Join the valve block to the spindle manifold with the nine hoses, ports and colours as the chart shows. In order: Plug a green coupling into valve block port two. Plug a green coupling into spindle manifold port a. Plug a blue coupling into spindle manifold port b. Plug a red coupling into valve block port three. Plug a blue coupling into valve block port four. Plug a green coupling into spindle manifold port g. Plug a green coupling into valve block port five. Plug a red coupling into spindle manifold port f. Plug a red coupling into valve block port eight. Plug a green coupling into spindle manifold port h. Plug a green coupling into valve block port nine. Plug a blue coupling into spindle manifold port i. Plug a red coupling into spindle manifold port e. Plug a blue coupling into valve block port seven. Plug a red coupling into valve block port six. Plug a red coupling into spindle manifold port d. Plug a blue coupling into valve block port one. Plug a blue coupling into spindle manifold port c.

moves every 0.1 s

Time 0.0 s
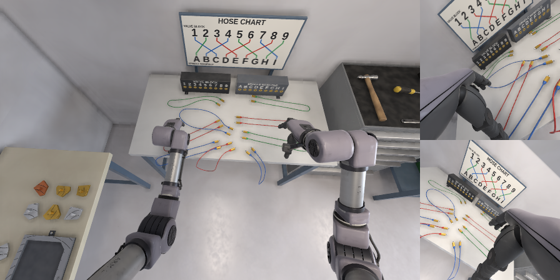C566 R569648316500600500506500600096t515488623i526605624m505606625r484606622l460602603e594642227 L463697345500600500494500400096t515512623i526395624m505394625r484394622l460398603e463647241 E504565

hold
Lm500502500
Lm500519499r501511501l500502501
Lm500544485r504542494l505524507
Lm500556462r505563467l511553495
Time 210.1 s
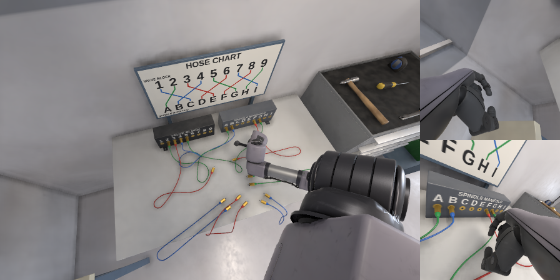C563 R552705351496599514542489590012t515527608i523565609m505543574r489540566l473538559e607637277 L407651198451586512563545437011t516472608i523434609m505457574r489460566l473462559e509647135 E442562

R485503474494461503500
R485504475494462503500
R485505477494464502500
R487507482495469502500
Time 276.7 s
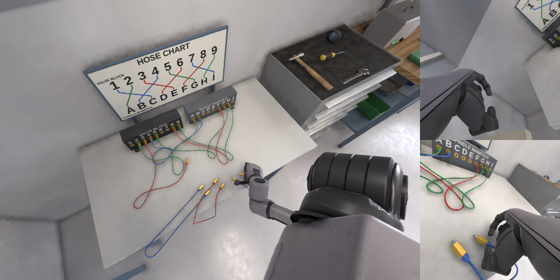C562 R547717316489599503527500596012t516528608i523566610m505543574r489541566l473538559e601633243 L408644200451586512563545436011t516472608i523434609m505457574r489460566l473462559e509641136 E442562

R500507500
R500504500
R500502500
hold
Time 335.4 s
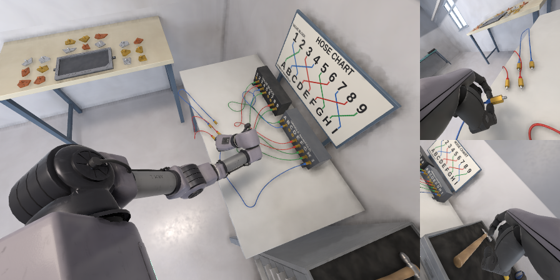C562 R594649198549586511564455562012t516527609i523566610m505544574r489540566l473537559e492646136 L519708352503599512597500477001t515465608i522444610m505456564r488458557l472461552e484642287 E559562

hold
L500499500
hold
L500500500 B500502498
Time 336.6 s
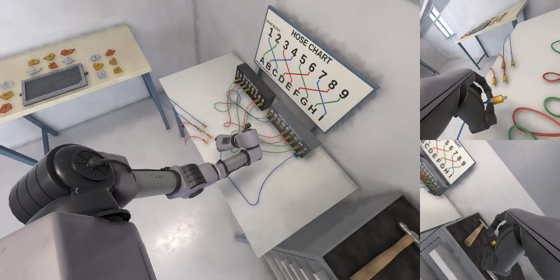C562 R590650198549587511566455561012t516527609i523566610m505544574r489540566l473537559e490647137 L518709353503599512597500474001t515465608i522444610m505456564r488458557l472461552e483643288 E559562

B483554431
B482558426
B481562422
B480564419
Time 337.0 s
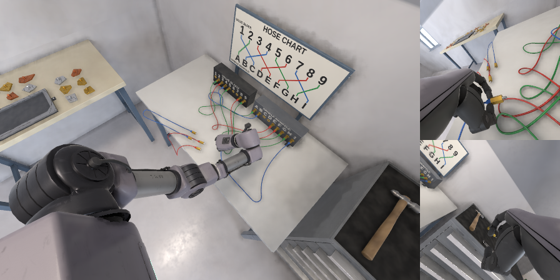C562 R591648195549587510566455560012t516527609i523566610m505544574r489540566l473537559e492644134 L521706351503599512596500473001t515465608i522444610m505456564r488458557l472461552e485640286 E559562

B480567415
B480568413
B480568414
B479569413
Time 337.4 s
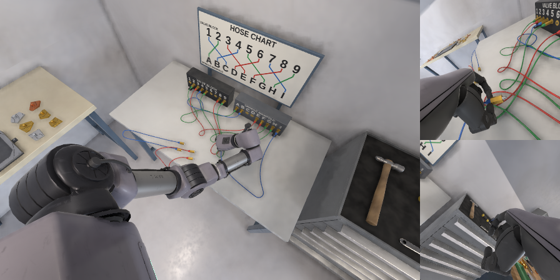C562 R589649197549587510566455560012t516527609i523566610m505544574r489540566l473537559e490645136 L518708353503599512597500474001t515465608i522444610m505456564r488458557l472461552e482642287 E559562

B480568414
B480566416
B481564419
B482561422
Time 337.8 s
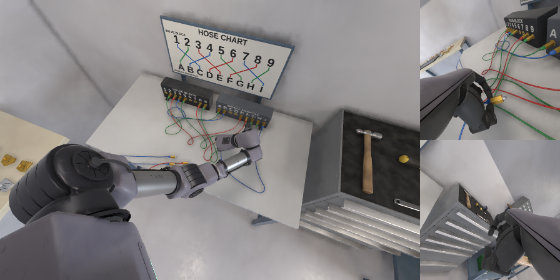C562 R593651199549587511566455561012t516527609i523566610m505544574r489540566l473537559e494647137 L521710354503599512597500475001t515465608i522444610m505456564r488458557l472461552e486644289 E559562

B482558426
B483554430
B484550437
B486544444
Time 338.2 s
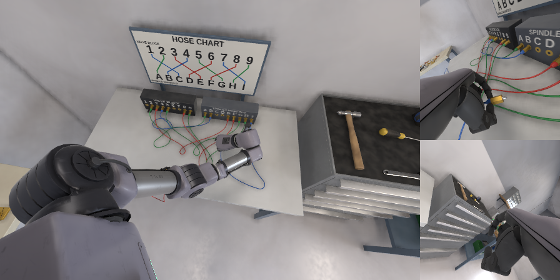C562 R593649199549587511565455562012t516527609i523566610m505544574r489540566l473537559e494645136 L519707353503599512597500476001t515465608i522444610m505456564r488458557l472461552e485641287 E559562

B487538452
B489532459
B491525467
B493519475
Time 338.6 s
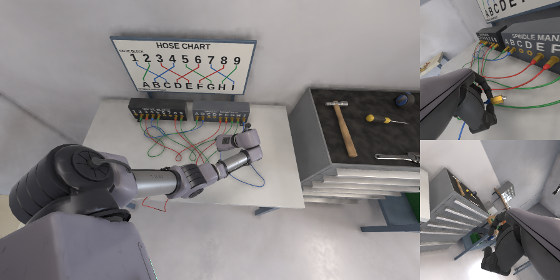C562 R590649198549587511565455561012t516527609i523566610m505544574r489540566l473537559e489646137 L517708354503599512597500475001t515465608i522444610m505456564r488458557l472461552e482642288 E559562

B496512484
hold
hold
hold
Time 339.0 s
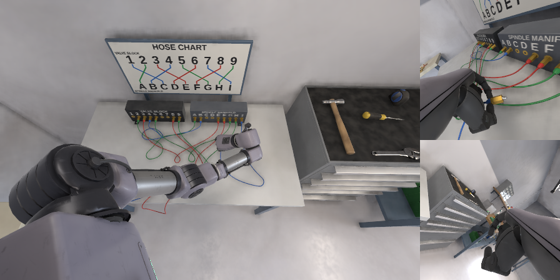C562 R587649199549586511565455562012t516527609i523566610m505544574r489540566l473537559e484646137 L513708353503599512597500476001t515465608i522444610m505456564r488458557l472461552e478642288 E559562

hold
hold
hold
hold
L495500499500499499500t501495498i500505498r500499500
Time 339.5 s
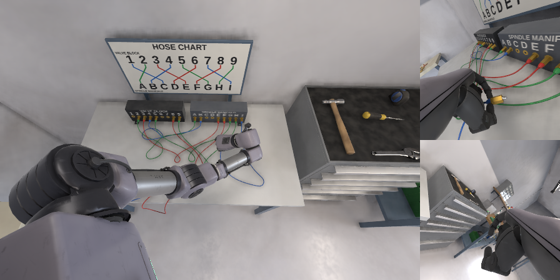C562 R587649199549587511565455562012t516527609i523566610m505544574r489540566l473537559e485646137 L513708353503599512597500476001t515465608i522444610m505456564r488458557l472461552e478642288 E559562

L488500499499498498500t501494497i500506497m500499499l500499499
L477501497498497496500t501493497r500499499
L467501496498495493500i499506497
L455502495498493491500m500500499
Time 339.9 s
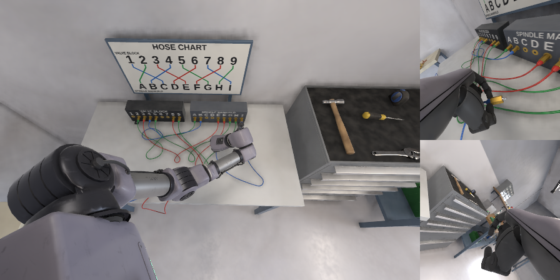C562 R587649199549587511565455562012t516527609i523566610m505544574r489540566l473537559e485646137 L505708352508599510598494480000t515465608i522444610m505455563r488457556l472460551e468647287 E559562

L447502494497492490500t502493497i500507497
L450501494497493491500
L461501495497494492500t502491496i499508495
L474501497497495494500t502490495i499509494
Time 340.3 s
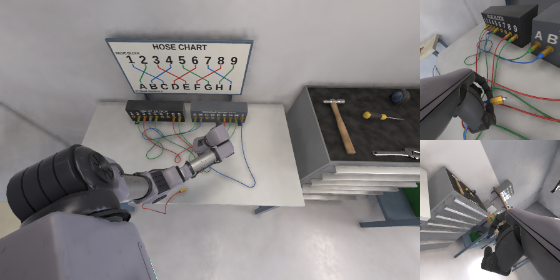C562 R587649199549587511565456562012t516527609i523566610m505544574r489540566l473537559e485646137 L487709350520598508598480491000t515465608i522445610m505455563r488457556l472460551e445652286 E559562

L483500498498497496500t502491496i499508495
L492500499t502494497i499506497
hold
hold
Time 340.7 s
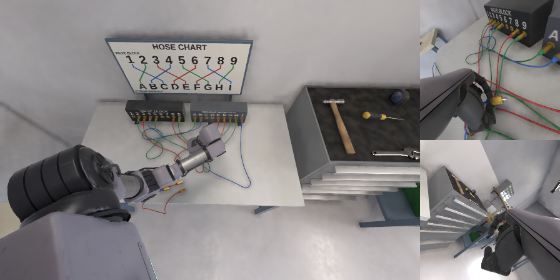C562 R587649199549587511565455562012t516527609i523566610m505544574r489540566l473537559e485646137 L482709349524597507597477494000t514465608i522445610m505455563r488457556l472460551e438651287 E559562

hold
hold
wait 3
B502500504
B509500516
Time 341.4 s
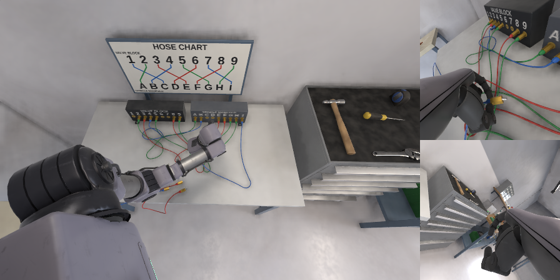C562 R587649199549587511565455562012t516527609i523566610m505544574r489540566l473537559e485646137 L482709349524597507597477494000t514465608i522445610m505455563r488457556l472460551e438651287 E559562

L501500500 B518500533
B526500549
B533500562
B537500569
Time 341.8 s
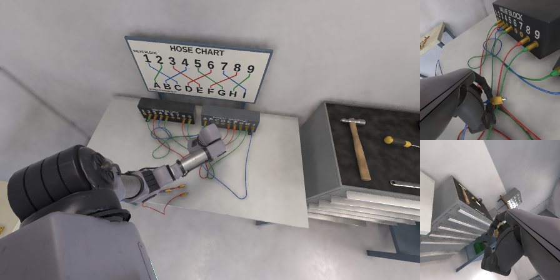C562 R592648205549586512563455563012t516527609i523566610m505544574r489540566l473537559e491645142 L483708353524597508597477496000t514465608i522445610m505455563r488457556l472460551e441650290 E559562

B539501571
B537501569
B533501561
B526501550
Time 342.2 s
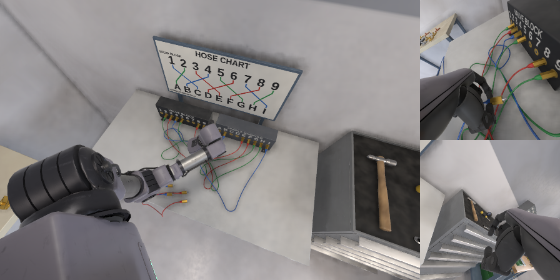C562 R594650202549587512563456563012t516527609i523566610m505544574r489540566l473537559e490647138 L486710350524597508597477496000t514465608i522445610m505455563r488457556l472460551e443652286 E559562

B518500534
B509500518
hold
hold
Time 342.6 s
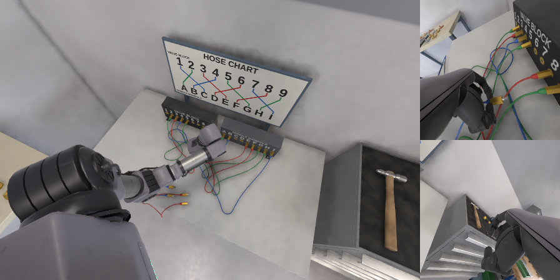C563 R593652196549587511565456562012t516527609i523566610m505544574r489540566l473537559e490649135 L488712346524597507597477494000t514465608i522445610m505455563r488457556l472460551e444654284 E559562

hold
hold
hold
hold
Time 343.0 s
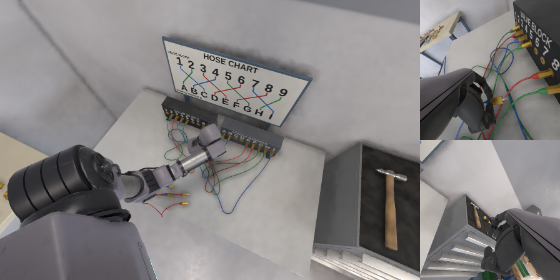C563 R593652196549586511565455562012t516527609i523566610m505544574r489540566l473537559e490648135 L488712347524597507597477494000t514465608i522445610m505455563r488457556l472460551e444654284 E559562

L494500503499500498500
L486501508497501495500
L474502516495501492500t503493497i499507496
L468503522494502490500
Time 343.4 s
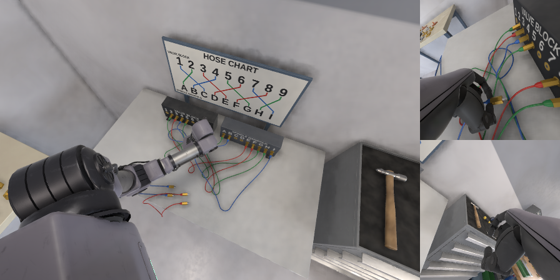C563 R593652196549587511565455562012t516527609i523566610m505544574r489540566l473537559e490648135 L481712351531595502595469494000t515465608i522445610m505455563r488457556l472460551e435652289 E559562

L472503528494502489500
L481505531494501491500t502491496i499508495
L495506531496500494500t502490496i499510494
L505505530t503489495i499511493
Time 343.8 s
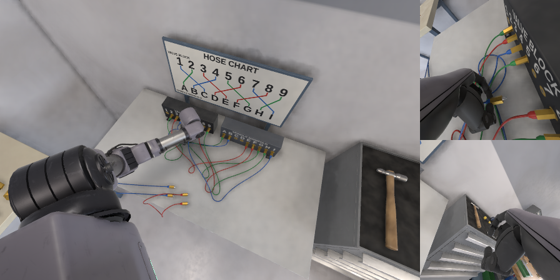C563 R593652196549587511565455562012t516527609i523566610m505544574r489540566l473537559e490648135 L476715363542591496591458495000t514465608i522445609m505455563r488457556l472460551e424644302 E559562

L510504525t503487495i499512493
L509503520t504486494i499513492
L506502514
L504501509t504489495i499511493
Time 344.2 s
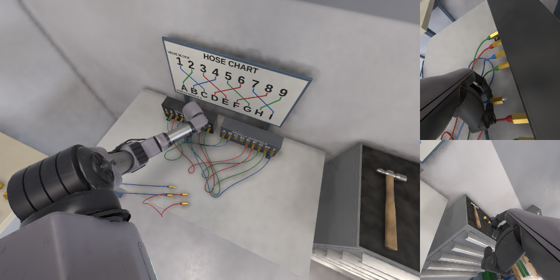C563 R593652196549586511565455562012t516527609i523566610m505544574r489540566l473537559e490648135 L479716370542591495591458495000t514464608i522445609m505455563r488457556l472460551e433644307 E559562

Lt503493497i499508496
Lt503495498i500506497
hold
Lt502494497
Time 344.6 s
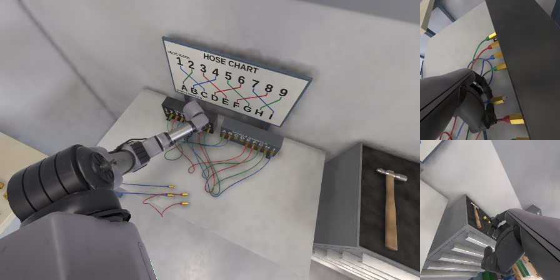C563 R593652196549587511565455562012t516527609i523566610m505544574r489540566l473537559e490648135 L479716371541591496591458495000t515465608i522445610m505455563r488457556l472460551e434644307 E559562

L500499501
L501499502500501500500
L502500505
L503500508501501500500
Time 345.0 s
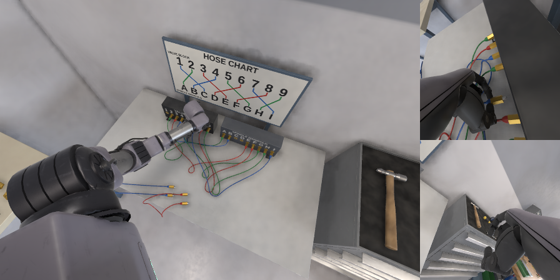C563 R593652196549587511565455562012t516527609i523566610m505544574r489540566l473537559e490648135 L480716372541591495591458495000t515465608i522445610m505455563r488457556l472460551e435644308 E559562

L504499510501501500500
L504499509
L505499509
L505499509
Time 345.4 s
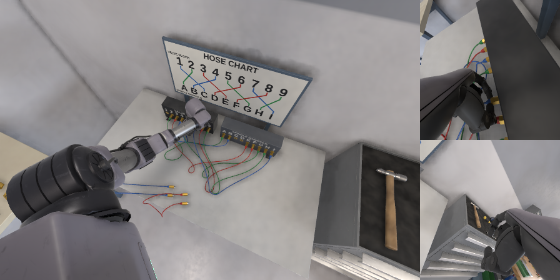C563 R593652196549586511565455562012t516527609i523566610m505544574r489540566l473537559e490648135 L482715376541591495591458494000t515465608i522445610m505455563r488457556l472460551e439643310 E559562

L505498508
L505497509t503492497i500508495
L505497509t503491496i499510494
Lt504490495i499511493
